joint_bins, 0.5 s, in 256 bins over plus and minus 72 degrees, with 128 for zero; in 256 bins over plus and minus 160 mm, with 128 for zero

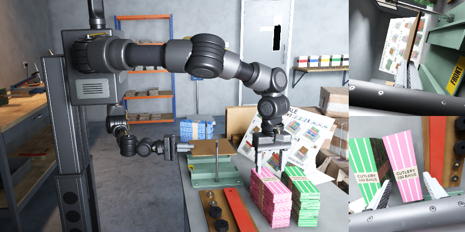R joints 92 29 -120 59 -65 16 29, 634 -367 161, 0 0 -100, -100 -8 0, 67. L joints -5 0 -68 89 59 6 90, 412 -28 109, 99 -16 0, 0 0 -100, 3. Torso joints 911. Base. Camera 293 -1195 583, 4 96 -27, 100 -5 -3

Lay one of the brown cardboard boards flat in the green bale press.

128 128 128 128 128 128 128 156 128 123 134 104 126 141 143 0 128 128 128 128
